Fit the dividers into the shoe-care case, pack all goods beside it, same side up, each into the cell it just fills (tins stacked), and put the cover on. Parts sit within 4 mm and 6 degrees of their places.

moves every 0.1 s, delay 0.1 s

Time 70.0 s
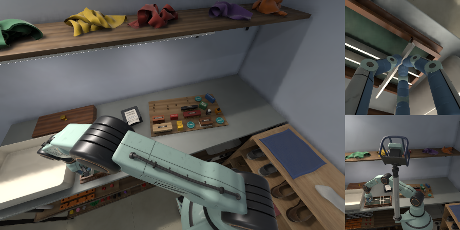C553 R392671295501600499405501468000t500491646i505505645m495505646e463562280 E481553

R500500501
R500501502
R499502502
R499503501
R500504500
R500504500
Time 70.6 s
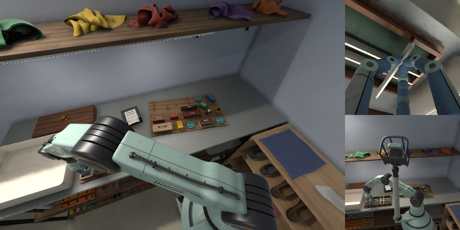C553 R392672296501600499405501468000t500491646i505505645m495505646e463563280 E481553

R500505500
R500505500
R501504500
R500503500
R500502500
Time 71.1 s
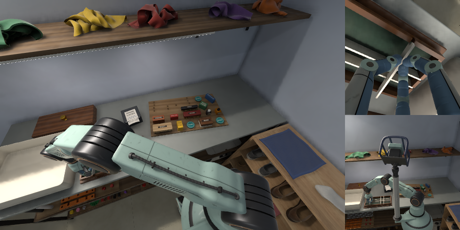C553 R392674296501600499405501468000t500491646i505505645m495505646e463564280 E481553

R500502499
R501502499
R500503500
R500503501
R500504500
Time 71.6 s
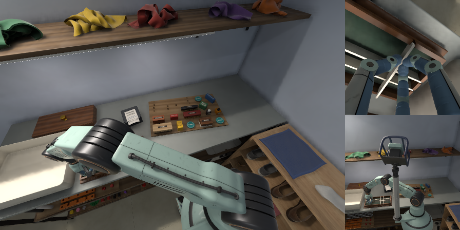C553 R392676296501600499405501468000t500491646i505505645m495505646e462565280 E481553

R500505500
R500505500
R500503501
hold
R500501501
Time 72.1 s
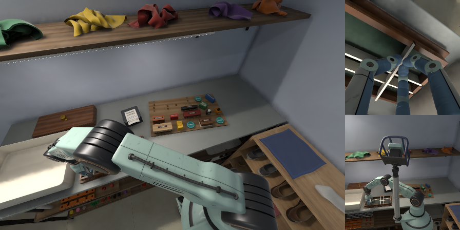C553 R392678296501600499405501468000t500491646i505505645m495505645e462567281 E482553

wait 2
Rt500511495i488492492m512492492
Rt500499500i499500500m501500500
Rt500498500i502501500m498501500
Rt500496499i503502499m497502499
Rm497501499
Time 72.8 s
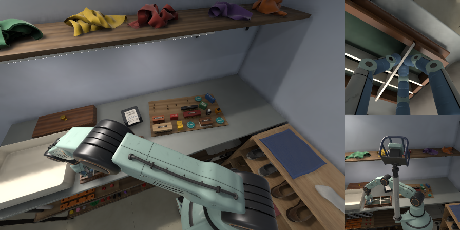C553 R392678296501600499405501468005t500488647i507507646m493506646e462567281 E481553

hold
Rt500500501i501500500
Rt500501500
R500493500t500497500i505502501m495502500
R500482500t500496500i506502501m494502501
R500474500i506501501
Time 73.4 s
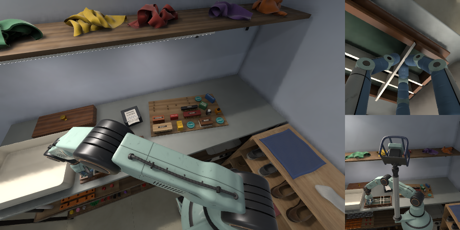C553 R392677296501600499405501468010t500486646i510508645m490508645e462566281 E481553

R500471500
R500477500i502500501
Rt500499500m499500500
R500498500
hold
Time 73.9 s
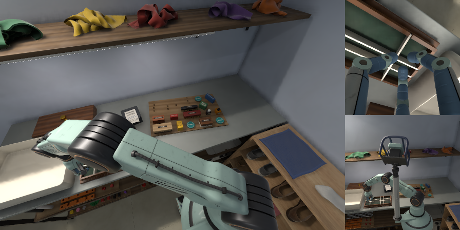C553 R392665296501600499405500468020t500482646i516509647m485509646e465559280 E481553

R500500500
R501495501t500488500i510506500m489506500
R502485502t500476500i521512500m479512500
R511482513500498500500t500475500i522513500m478513500
R527487531501496500500
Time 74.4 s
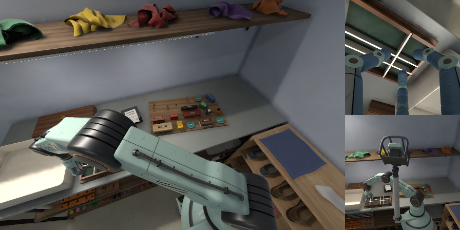C553 R393661297501600499405500468052t500464647i529517647m471517647e466557280 E481553

R538494543500495500500
R541498547500495500500
R541500547500495499500
R542501548501494499500
R541501548501494500500
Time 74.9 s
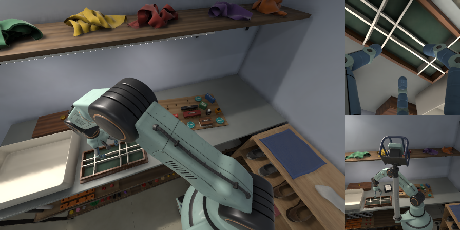C553 R413659320501600499409500459076t500454646i540523647m461523646e477546291 E481553

R543501549501494500500
R542501548500495500500
R542501548500495500500
R541501547501494499500
R541501547501494499500
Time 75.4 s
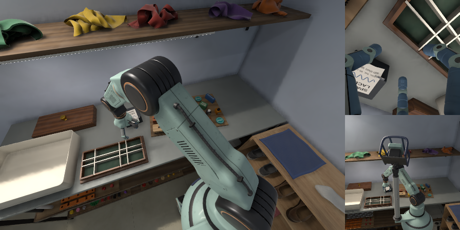C553 R437659347500600499414499449076t500454646i540523647m461523646e489542305 E482553

R542501548501495500500
R541501547501495500500
R542501548501495500500
R540501546501495500500
R535500540501495500500
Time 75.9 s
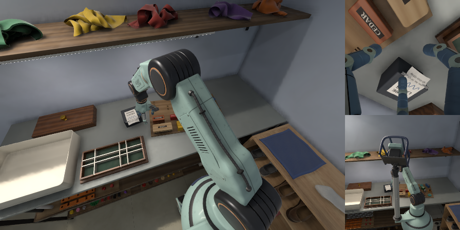C553 R459660374500600500420499440076t500454646i540523647m461523646e501543318 E481553

R525500528500496499500
R515501517
hold
R501500501501500500500
hold
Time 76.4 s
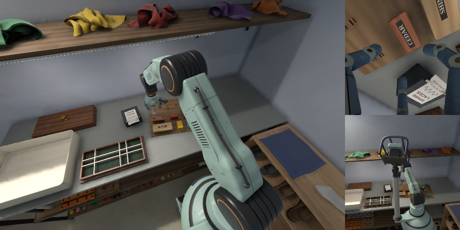C553 R469660384500600499423500436076t500454646i540523647m461523646e507547325 E481553

hold
R504509498
R509520496
R512529496
R512534496
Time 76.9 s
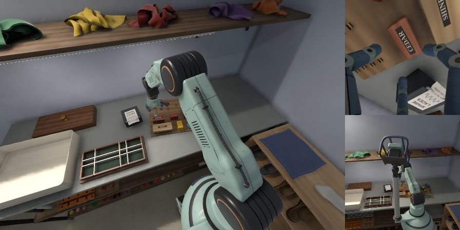C553 R472666383500600500423500436076t500454646i540523647m461523646e507548325 E482553

R507528497
R502518499
R500508500
hold
hold
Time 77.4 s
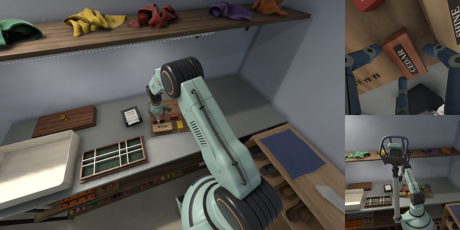C553 R474677382500600500423500436076t500454646i540523647m461523646e507553329 E481553

Rt500505500i496497500m504497500
hold
Rt500505500i496497500m504497500
Rt500505500i495498500m504498500
Rt500505500i495498500m504498500
Rt500505500i495497500m504498500
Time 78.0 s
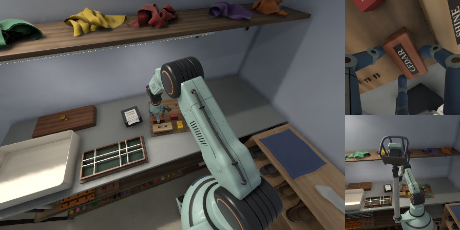C553 R474676382500600500423500436063t500461647i534520647m466520646e507553329 E481553

Rt500505500i495497500m504498500
Rt500499500i500500499m504498500
Ri500500499m504498500
Rm505498500
Rm501500500
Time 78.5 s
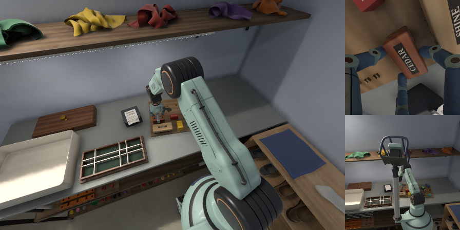C553 R474676382500600500423500436059t500462647i534520647m469517647e507553329 E481553

Rt500505499i494496499m505497499
Rt500510498i488493497m511494496
Rt500513496i483490495m515492494
R500499500
R500490500t500510497i481489494m513497496
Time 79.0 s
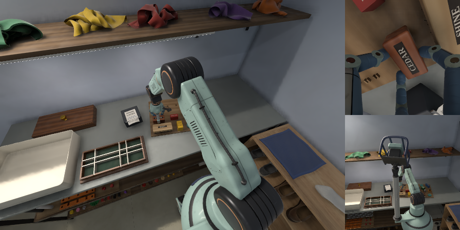C553 R474676382500600500423500436048t500469645i533519646m475510644e507553329 E481553

R500480500500499500500t500508499m511500498
R499469498t500507499i482489494m511502498
R495465493
R483475478500498500500
R471490462500497500500m511503497
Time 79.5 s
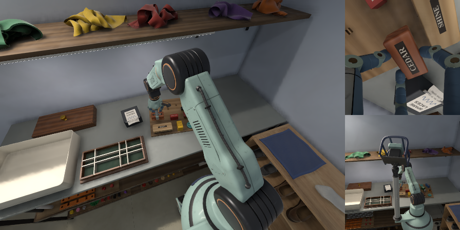C553 R472663380500600500424500436045t500471645i533519647m476509644e508545324 E482553

R464500454499496500500
R462502453499496500500
R463502453500496500500m512504497
R464502453500496500500
R464503453499496500500
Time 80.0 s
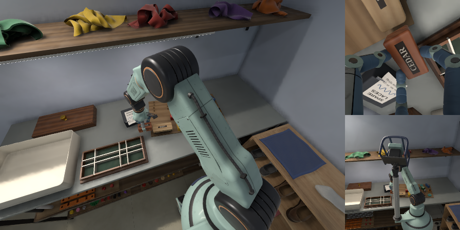C553 R453663355500600501429501430045t500472645i534519647m477510644e498539312 E482553

R466502456499496500500
R474502466499497500500
R482501477499498501500
R492500489t500504498m511504497
R498500497
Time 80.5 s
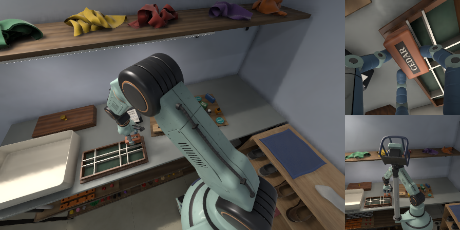C553 R439664337500600500433500426045t500472645i535519647m478511644e490539303 E481553

hold
R500500501t500506498i480489494m509496496
hold
hold
R498507502498499499500m510501497
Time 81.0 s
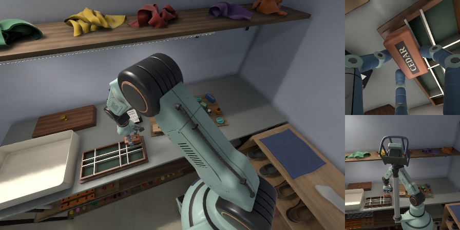C553 R439664336500600499433499426044t500472645i534519647m477508643e489539302 E482553

R496513503497499499500
R497510503498499499500
Ri482488494m510503498
hold
hold
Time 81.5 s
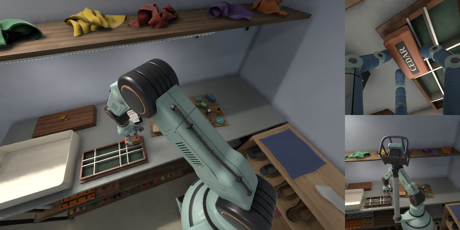C553 R438667337501600497434498425044t500472645i534519647m478508644e487543304 E482553

R499500499
R499500498500498500500
R500501497500497500500i482487494m511504497
R500502498500498500500
R500504499
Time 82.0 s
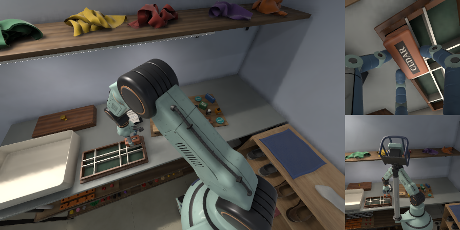C553 R438668336501600497436498423044t500472645i535519647m478509644e487543304 E482553

R500505500
R500504500
R500504500
R500506500
R500499500
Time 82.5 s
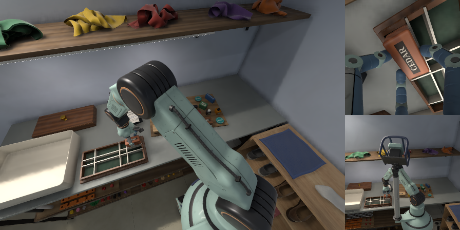C553 R437669337501600497436498423044t500472644i535518647m479509644e486544305 E481553

Rm510504498
hold
Ri479490494m508498497
hold
hold
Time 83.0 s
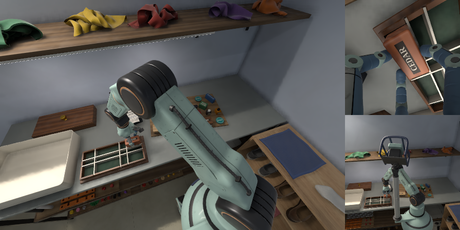C553 R437669336501600497436498423044t500473644i535519647m478508644e487544304 E481553

R500497500i481489494m509501497
R500495500
R500496500
Ri482487494m510503498
hold
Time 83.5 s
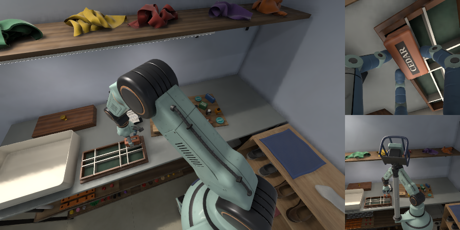C553 R437668336501600497436498423044t500473644i534520647m478507643e487543304 E481553

hold
hold
R500501500501499500500
R500502500502499500500
R500503501
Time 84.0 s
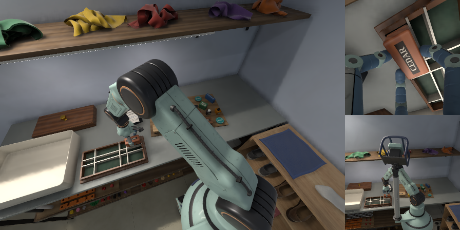C553 R437668336501600498437499423044t500473644i535519647m479508644e487543304 E481553

R500504501
R500505501
R500505500
R500504500
R500504500i482487494m510504498
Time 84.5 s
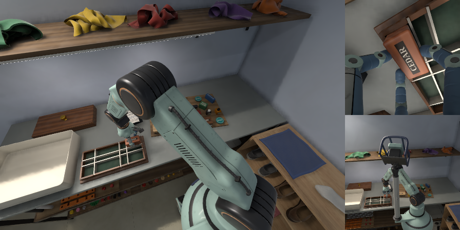C553 R437670337501600498437500423044t500473644i535519647m479508644e486544304 E481553

R500504500
R500504500
R500504499
R500505499
R500505500
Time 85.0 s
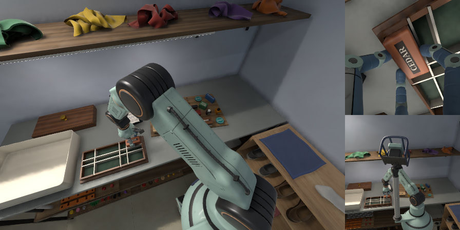C553 R437673337501600498437500423044t500473644i535518647m479508644e485545305 E481553

hold
R501501500
hold
hold
R500500499
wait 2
